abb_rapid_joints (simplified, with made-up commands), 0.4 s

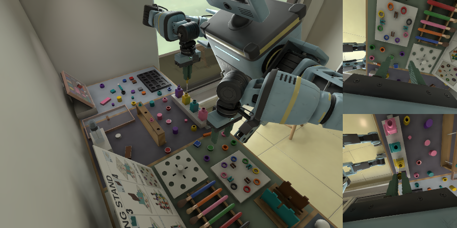R joints 136 26 -87 128 107 -89 7, 338 -63 195, -1 0 -100, 100 9 -1, 11. L joints 151 66 -112 126 -77 88 -27, 410 303 172, 0 0 -100, 100 10 0, 48. Torso joints 345. Base. Camera 728 602 666, -30 -67 -68, -90 43 -3
T_ROB_R: MoveAbsJ [136.3,25.8,-87.0,127.8,106.7,-88.9,7.2], v10, fine, tool0;
T_ROB_R: g_MoveTo 10.7;
T_ROB_L: MoveAbsJ [150.9,66.2,-111.8,125.9,-77.4,87.7,-27.4], v10, fine, tool0;
T_ROB_L: g_MoveTo 48.1;
Set_torso [345.4];
Set_base [0.0,0.0,0.0];

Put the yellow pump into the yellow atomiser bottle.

T_ROB_R: MoveAbsJ [135.2,25.6,-88.2,128.3,104.5,-88.3,7.5], v30, fine, tool0;
T_ROB_R: g_MoveTo 7.9;
